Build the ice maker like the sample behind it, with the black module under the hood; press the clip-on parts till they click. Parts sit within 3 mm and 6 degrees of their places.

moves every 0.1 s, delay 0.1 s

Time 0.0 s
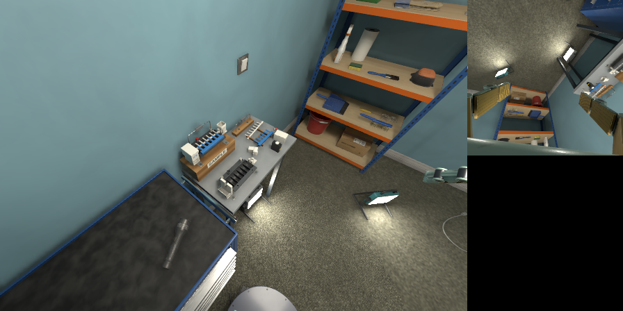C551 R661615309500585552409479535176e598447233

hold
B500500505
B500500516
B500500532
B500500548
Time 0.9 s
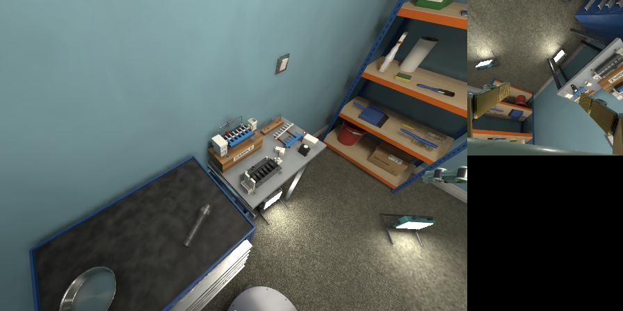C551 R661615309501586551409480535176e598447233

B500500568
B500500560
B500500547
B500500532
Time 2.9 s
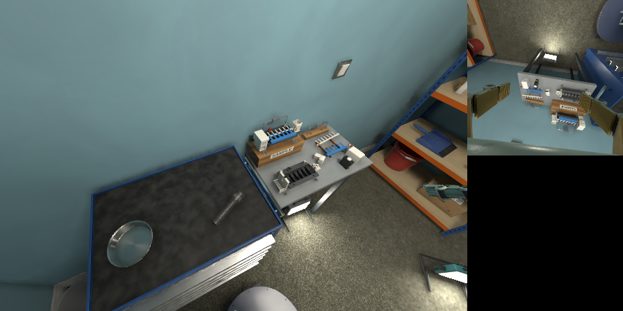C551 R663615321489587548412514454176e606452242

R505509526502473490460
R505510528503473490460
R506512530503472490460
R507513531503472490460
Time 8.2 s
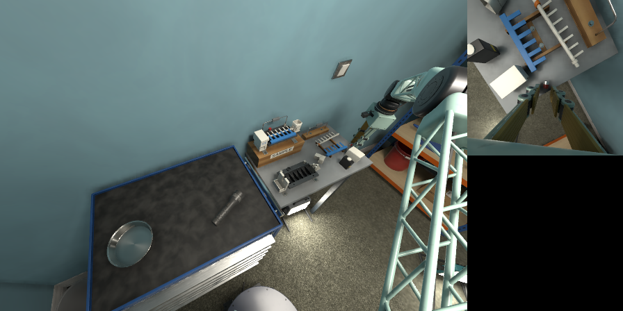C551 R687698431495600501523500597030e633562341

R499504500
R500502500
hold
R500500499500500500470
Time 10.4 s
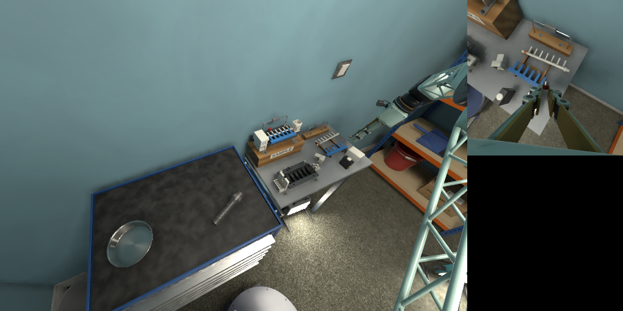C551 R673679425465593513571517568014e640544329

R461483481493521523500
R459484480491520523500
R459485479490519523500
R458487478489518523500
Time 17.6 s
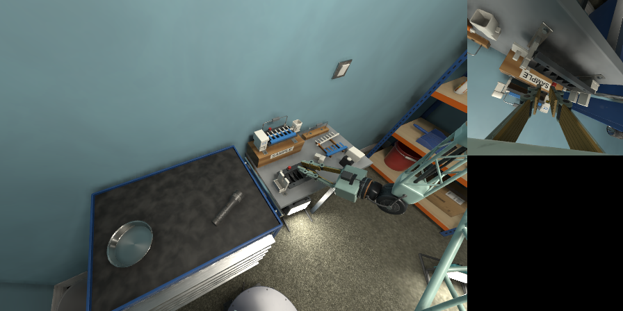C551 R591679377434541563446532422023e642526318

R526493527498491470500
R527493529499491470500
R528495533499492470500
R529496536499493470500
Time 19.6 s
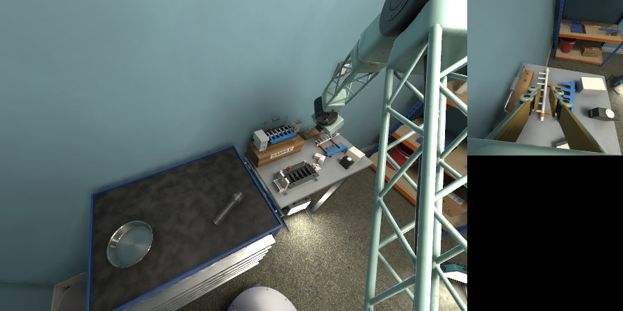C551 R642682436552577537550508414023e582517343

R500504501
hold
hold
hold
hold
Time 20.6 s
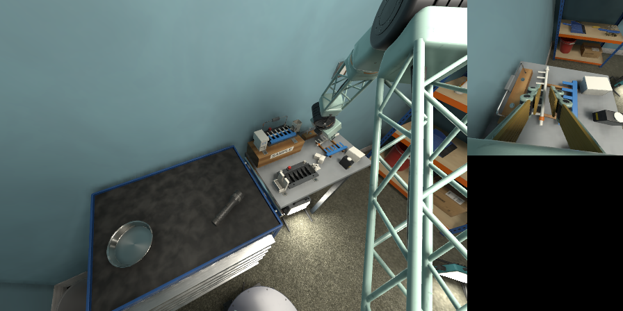C551 R644690438553577537550507413023e585525347

R505513502
R503508502
R503507502
R503506502
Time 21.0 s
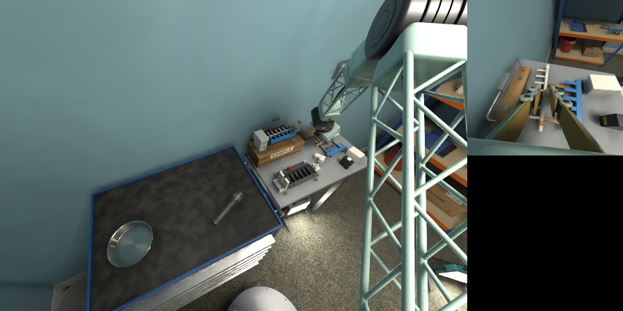C551 R646695439553576537550508414023e586529349

R501504501
hold
R500501500
hold
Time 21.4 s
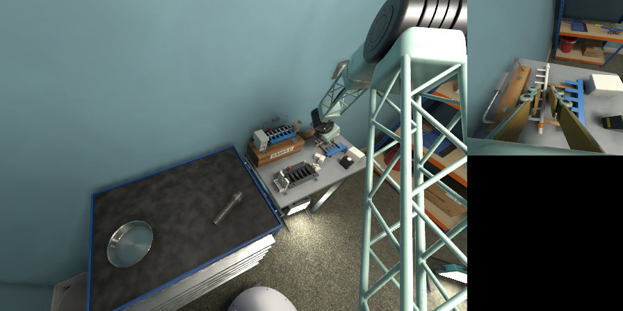C551 R647696439553576537550508414023e586530349

R500500500500500500477
hold
hold
hold
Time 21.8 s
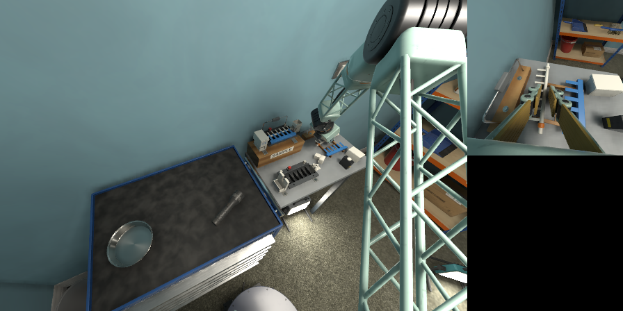C551 R647696439553576537550508414009e586530349

hold
hold
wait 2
R500490500
R498480498
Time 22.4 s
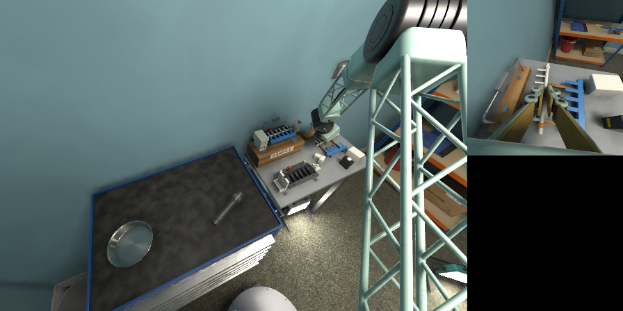C551 R647696439553576537550508414008e586530349

R490471489499501501500
R481469479499502501500
R470470467499503500500
R462473459
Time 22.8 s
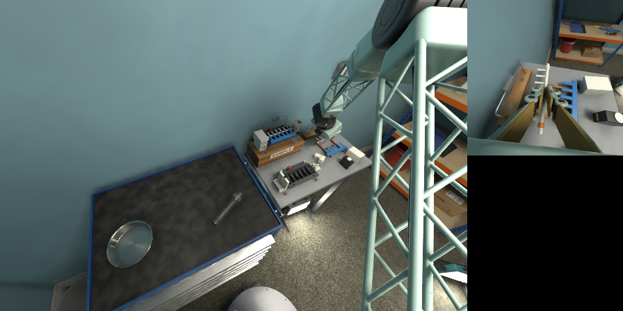C551 R641684434553576537549509413008e581516343

R459478455499503499500
R458481454
R458483454498503500500
R458485453
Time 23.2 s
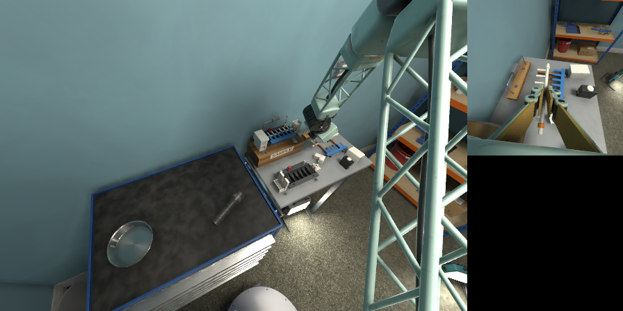C551 R624675416554576537547510412008e569502336

R458486452
R457487453498502500500
R456489453498503500500
R457492452497503500500
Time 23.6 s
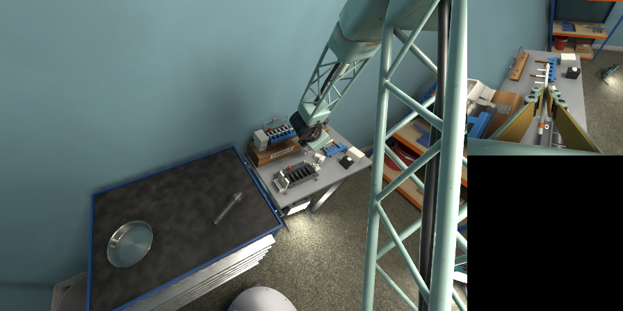C551 R606669397554576537546510412008e556492329

R456494452498503500500
R457497453498503500500
R462504458498503500500
R469510465498503500500
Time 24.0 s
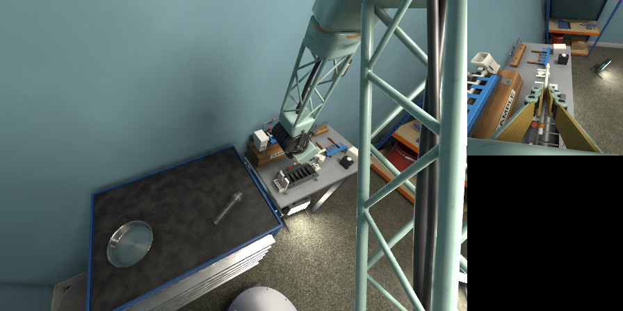C551 R588666378555576535544509411008e541487324

R482516479498503500500
R492517491
R499515498
R499509500
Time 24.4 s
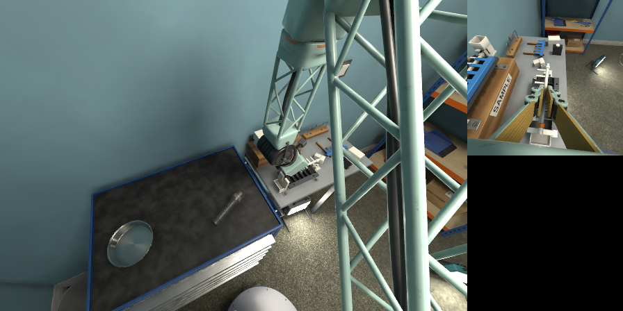C551 R581672370557576532541508409008e535491328

hold
R500501500
hold
hold
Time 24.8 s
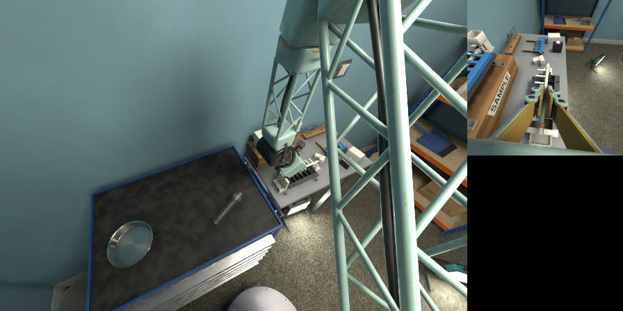C551 R581674370557576532541508409008e535492329

hold
hold
R500502500501500501500
R500505500
R501506500
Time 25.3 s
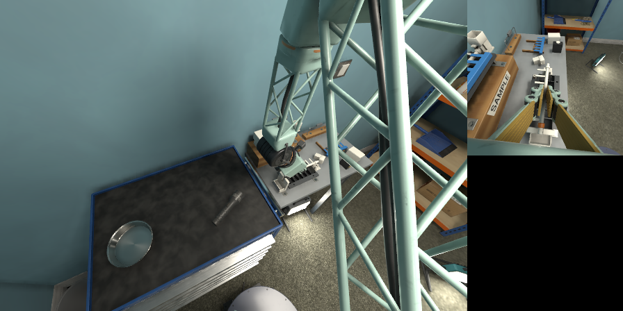C551 R581674370556576532541509409008e535493329

R500505500
R500505500
R500505500501500500500
R500506500
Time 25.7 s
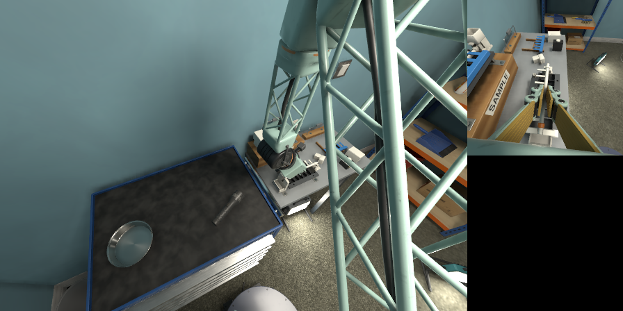C551 R581676370556576533541509409008e535495331

R500506500
R500505500
R500505500
R500505500
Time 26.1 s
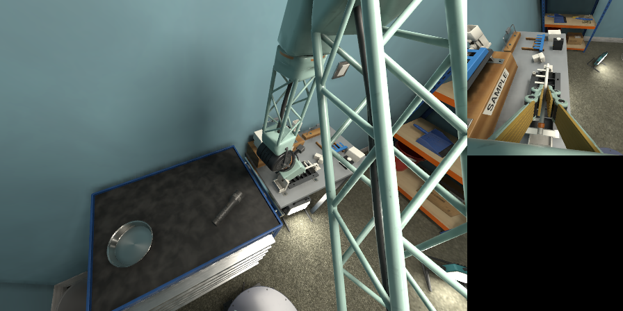C551 R581679370556576533541509409008e535497333

R500506500
R500506500
R499505500
R499505500
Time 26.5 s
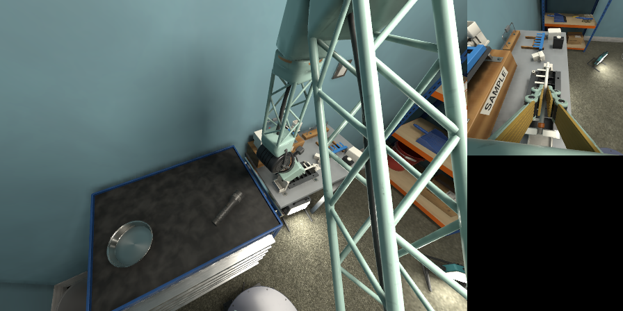C551 R581681370556576533541510409008e535499335

R500506500
R500506500
R500505500
R500505500
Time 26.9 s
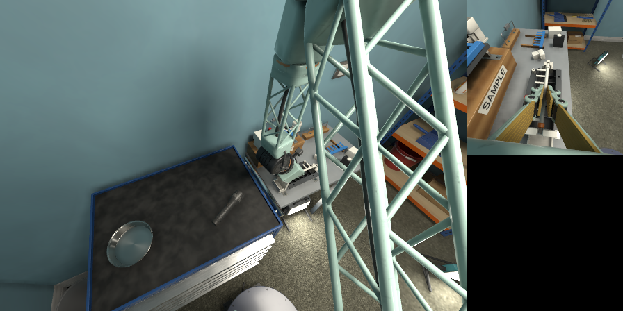C551 R581684370556576533541509409008e534502336

R500505500
hold
hold
hold
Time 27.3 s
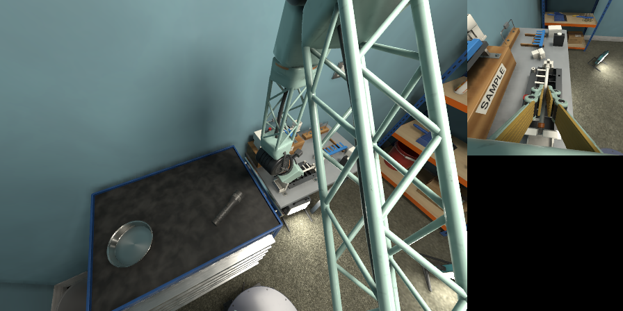C551 R581685370556576533541510409008e534503337

R500500500
hold
hold
hold
R500500500500500500510
R500500500500500500509
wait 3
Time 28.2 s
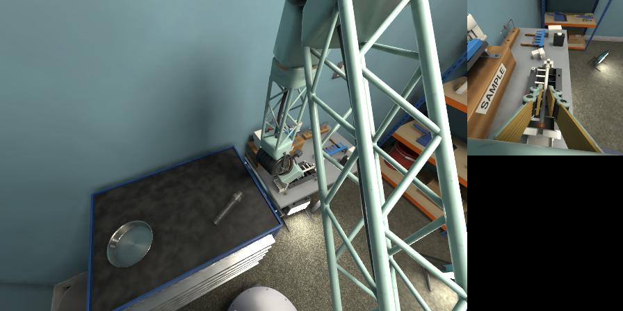C551 R581685370556576533541510409017e534503337

R497494498
R494486496
R494478497499500500500
R499475500499500500512
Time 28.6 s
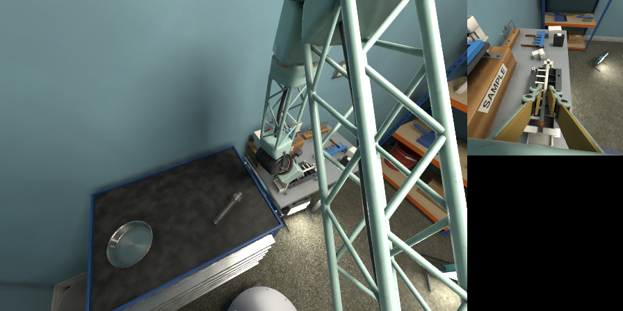C551 R579681369556576533541510409017e533498333

R513477510498500500500
R529480520498501499500
R542486530498501499500
R547489533
